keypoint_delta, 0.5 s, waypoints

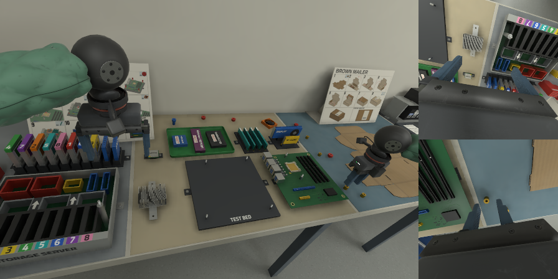R 620 533 484, 0 100 0, 97 0 24, 36. L -163 355 346, 1 100 0, -97 1 -24, 110. Base. Camera 1380, 9 64 77, 99 -14 0

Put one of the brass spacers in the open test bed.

R495529500499500501499500501 L500500500500500500500500500 B500500500
